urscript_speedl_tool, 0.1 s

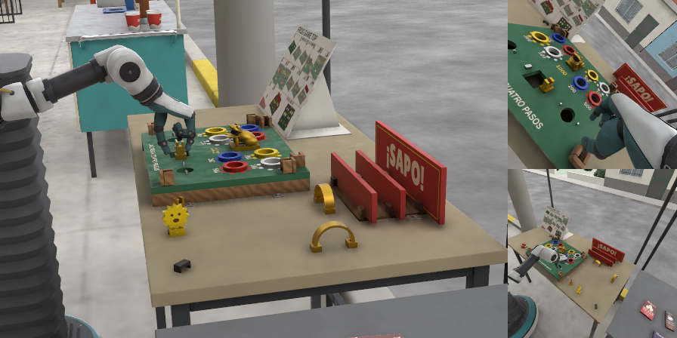R -192 481 1640, 0 100 1, 89 0 45, 20, tips 15 22 124, 16 71 125, 6 44 74, -10 41 64, -22 40 58. Base. Camera 600, -1 31 95, 100 4 0

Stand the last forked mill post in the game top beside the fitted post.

speedl(in_tool([-0.205, -0.102, 0.022, 0.01, 0.00, -0.52]), a=5)
rq_move(200)
set_thumb([0.000, 0.000, 0.000])
set_index([0.000, 0.000, 0.000])
set_middle([0.000, 0.000, 0.000])
set_ring([0.000, 0.000, 0.000])
set_little([0.009, -0.004, 0.015])
set_base([0.000, 0.000, 0.00])
